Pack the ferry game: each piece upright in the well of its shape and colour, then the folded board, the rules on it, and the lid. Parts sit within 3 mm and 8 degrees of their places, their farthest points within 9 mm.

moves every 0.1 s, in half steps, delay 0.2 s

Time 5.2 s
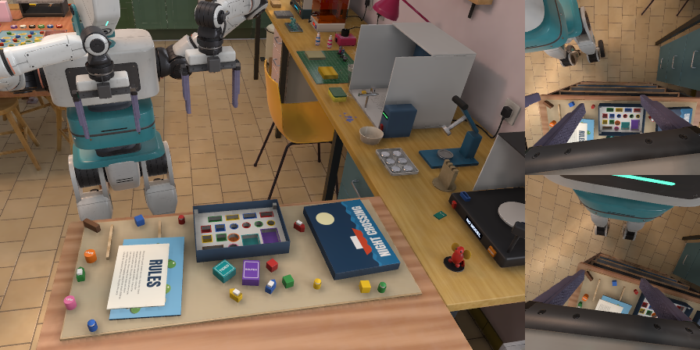C538 R400666507500600500594500533128e332610478 L470652524500600500594500534128e495594594

hold
B500500502
B500500508
B500500517
B500500525
B500500533
L501500503 B500500540
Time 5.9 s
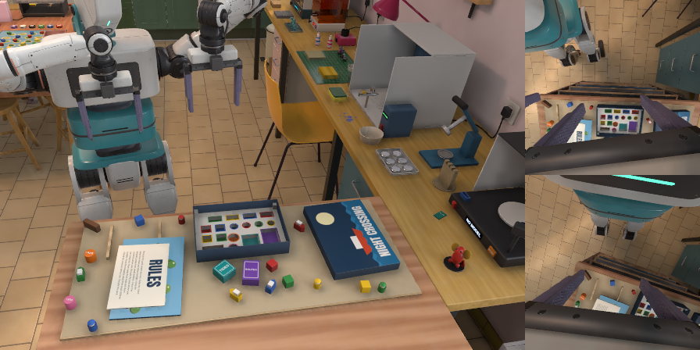C538 R402666508500600500593500537128e334610476 L471652527500600500593500537128e495594597

R502500501 B500500548
B500500554
B500500560
B500500565
B500500570
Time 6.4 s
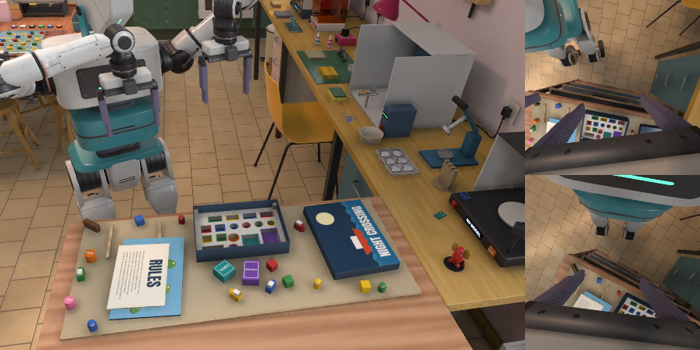C538 R415666514500600500585500553128e352610471 L479652545500600500585500553128e490594617

B500500574
B500500577
B500500579
B500500580
L499500502 B500500581
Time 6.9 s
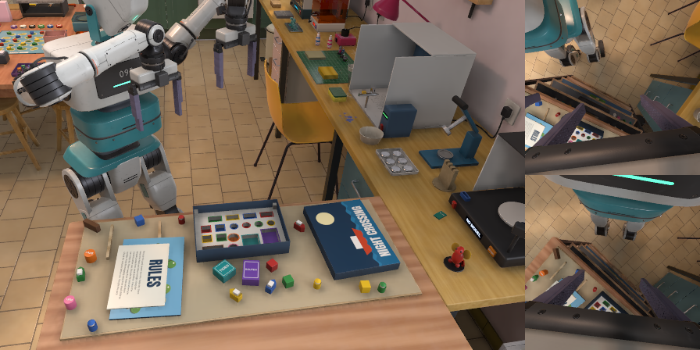C538 R431666528500600500567500574128e382610469 L485652576500600500567500574128e476594647

B500500580
B500500579
B500500577
B500500575
B500500571
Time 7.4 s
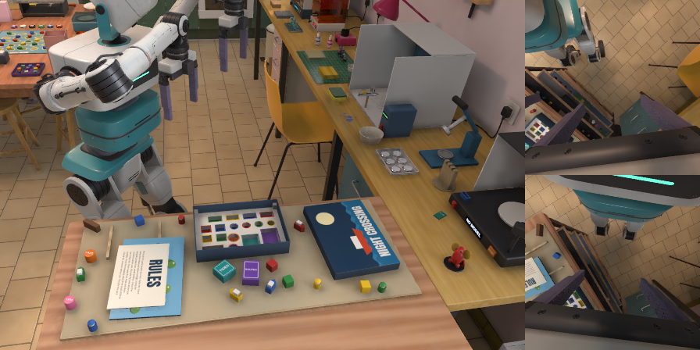C538 R444666548500600500541500591128e415610477 L480652610500600500541500591128e450595675

B500500566
L501500498 B500500561
B500500556
B500500549
B500500542
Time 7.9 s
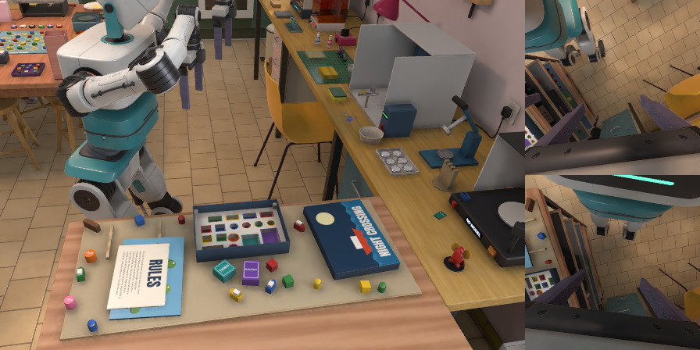C538 R450666567500600500517500599128e441610491 L469652636500600500516500599128e422595691

B500500535
B500500527
L501500498 B500500519
B500500510
R501500498 B501500503
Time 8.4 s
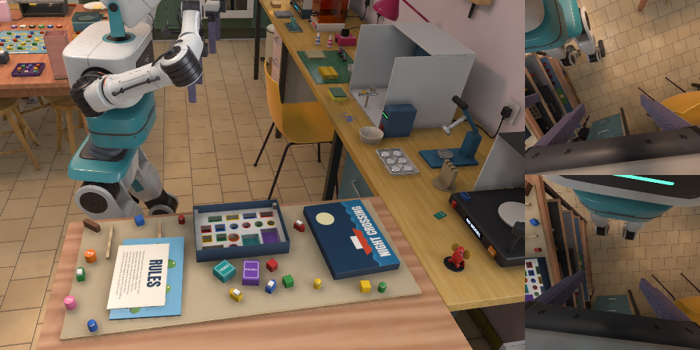C538 R451666577500600500503500600128e454610503 L460652648500600500502500600128e405594697

B508500500
B517500500
B528500500
B538500500
L504500499 B546500500
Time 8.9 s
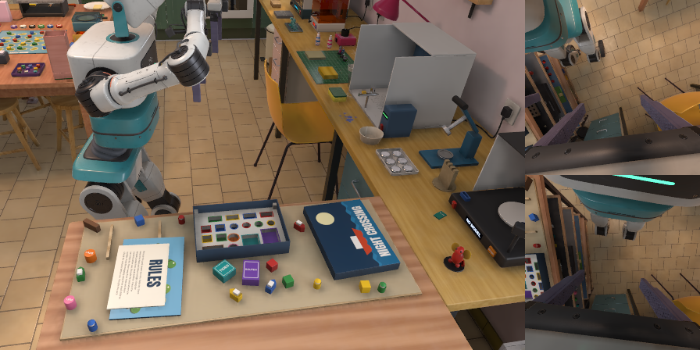C538 R455666578500600500502500600128e458610504 L464652649500600500501500600128e406594697

B552500500
B558500499
B563500499
B566500500
B566500500
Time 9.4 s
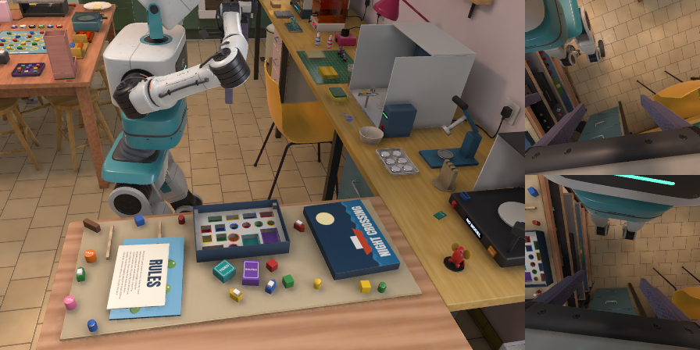C538 R484666577500600500502500600128e484610503 L493652648500600500502500600128e432594697

B566500500
R498500499 B564500500
B560500500
B555500499
B549500499
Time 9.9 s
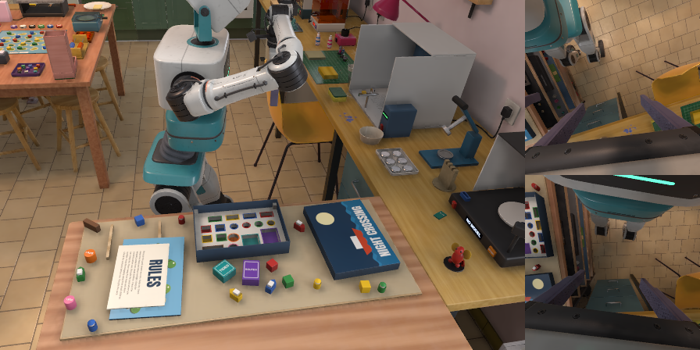C538 R520666577499600500502500600128e521610503 L529652648500600500502500600128e469594696

B541500500
B533500500
B523500500
B513500500
B504500499
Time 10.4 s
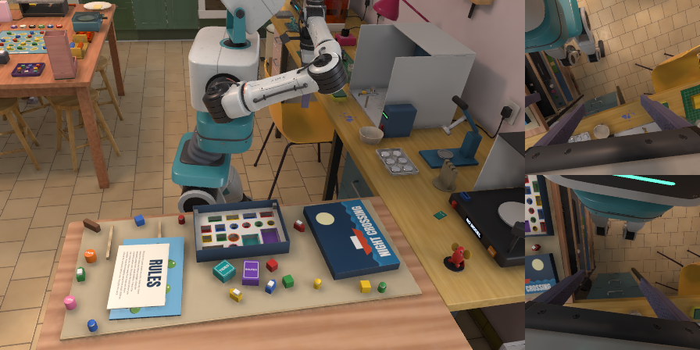C538 R544666576499600500502500600128e546611502 L553652647500600500502500600128e495594696

B500500493
B499500484
B500500474
B500500465
L501500498 B500500456
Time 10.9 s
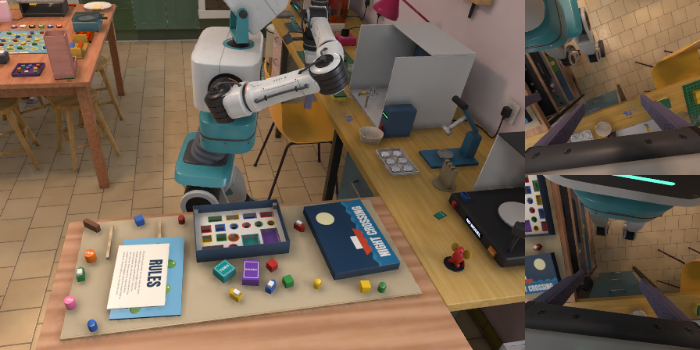C538 R545666574500600500505500600128e548610500 L557652644500600500505500600128e501594695

B501500449
R499500497 B501500442
R501500498 B500500436
B500500430
B500500426
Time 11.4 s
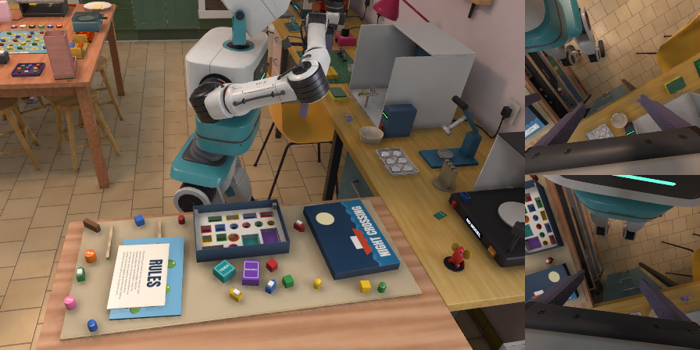C538 R544666561500600500522500598128e533610488 L567652629500600500521500598128e521594687

L501500498 B500500423
B500500422
B500500421
B500500421
B500500422
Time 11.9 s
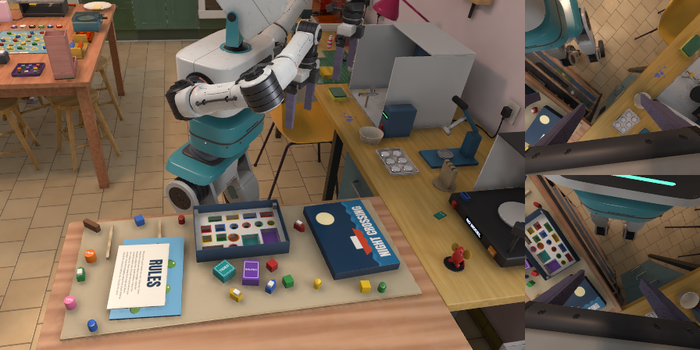C538 R535666539500600500551500586128e505611473 L578652595500600500551500586128e550594668

B500500425
B500500429
B500500434
B500500440
B500500447
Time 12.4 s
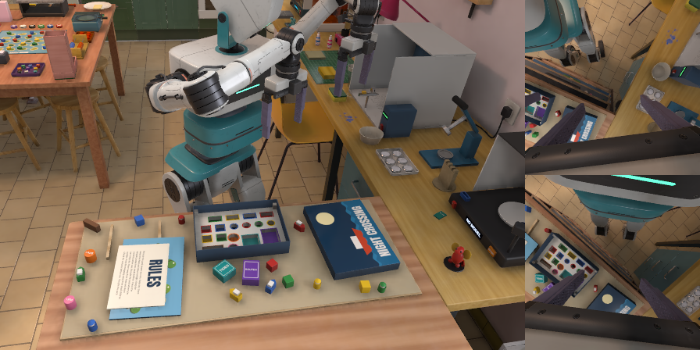C538 R521666521500600501574500568128e473611467 L578652564500600500573500568128e573594641

B500500454
L501500503 B500500462
B500500471
B500500480
B500500489
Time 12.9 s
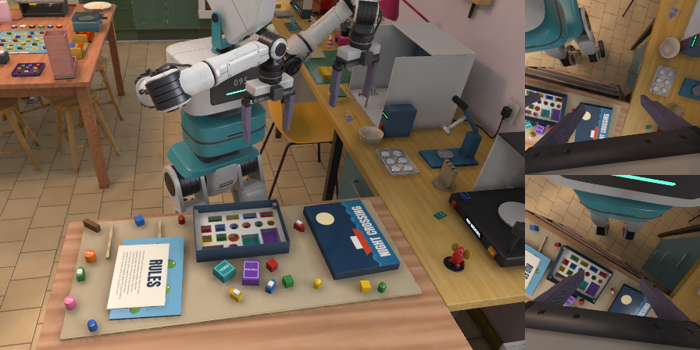C538 R510666513500600501585500553128e451611469 L574652544500600500584500554128e583594619

R502500501
hold
hold
hold
L500500500
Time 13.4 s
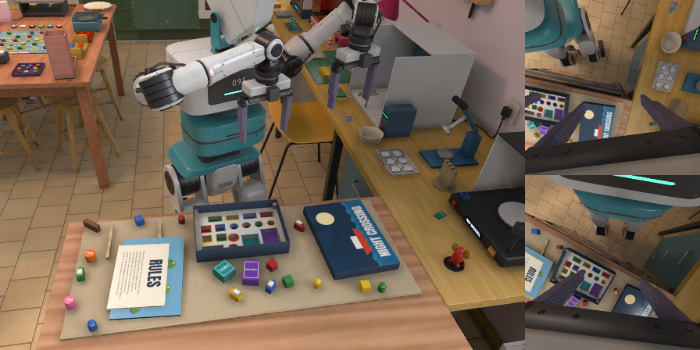C538 R508666512500600500586500551128e447611470 L573652541500600500586500551128e585594615

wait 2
R483508489500502500473
R463516478500504500460
R437528462500506500460
R416536450500508500460
R404542444500512500500e386536473
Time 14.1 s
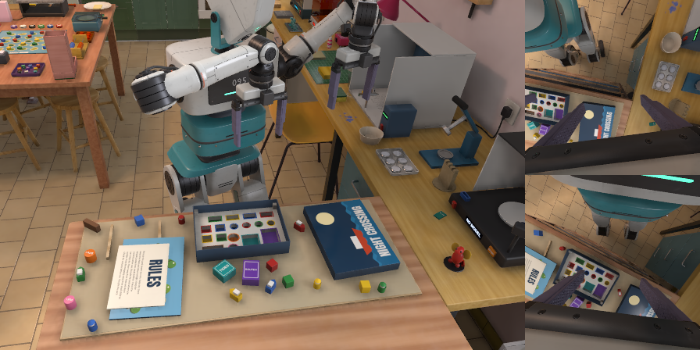C538 R503668509500600500587500549128e443612468 L573652542500600500586500551128e585594615

R398542441499514502460e376538485
R398542441499514502460e374544496
R398542441499516502460e371548510
R396542441499518502460e369548527
R396544441499518502465e374550541
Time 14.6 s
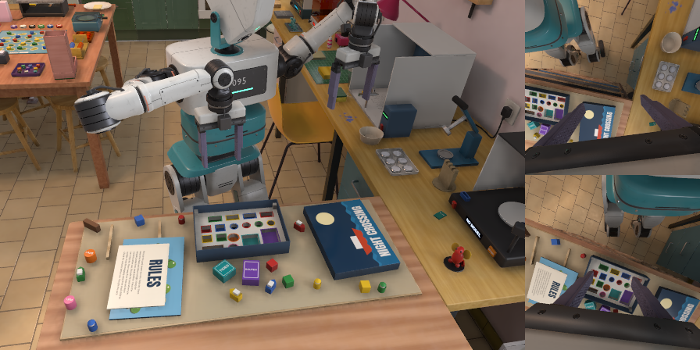C538 R478679495501600500592499540088e411623462 L573652542500600500586500551128e585594615

R399542440499518502500e378546555
R399542440499518502500e385540569
R399542440499518502500
R399544440499520502500
R397544439499520502500
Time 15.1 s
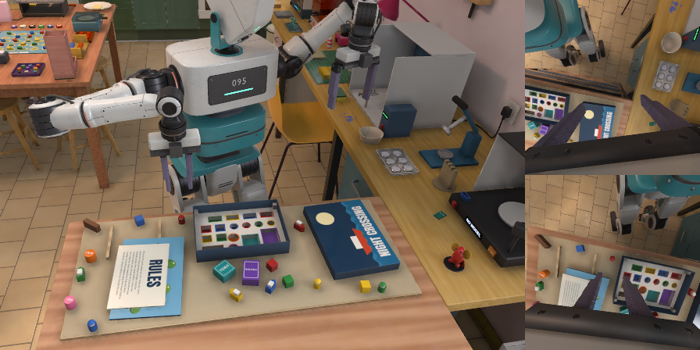C538 R447692477501600501598499522047e375636476 L573652541500600500586500551128e585594615

R397544437499518502500
R399544438497518501500
R399544438497516501500
R399546438497514501500
R401546438499514502500
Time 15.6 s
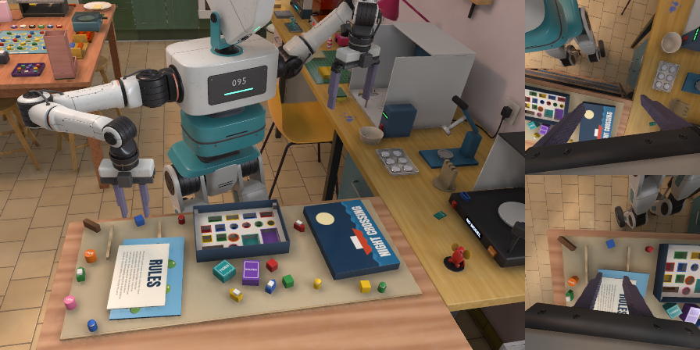C538 R419705461501600501600499504047e356644498 L573652541500600500586500551128e585594615

R408544443499512502500e490504526
R420542450497510501500e496504516
R443534464497506501500e500502506
R466524477497504501500e502504501
R485514488e500502500
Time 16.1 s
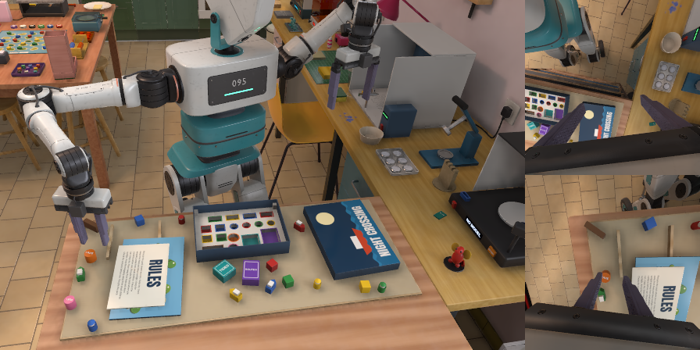C538 R394717447500600501600500494047e351645508 L573652541500600500586500551128e585594615

hold
hold
hold
hold
R500518500
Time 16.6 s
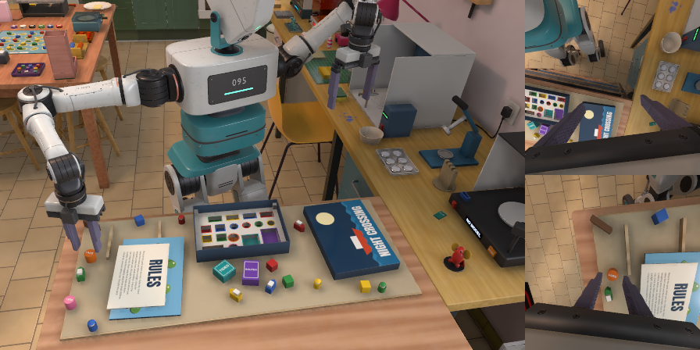C538 R391719445500600500600500492047e351645508 L573652541500600500586500551128e585594615

R500536500
R500534500
R500524500500500500476
R500514500
R502506501
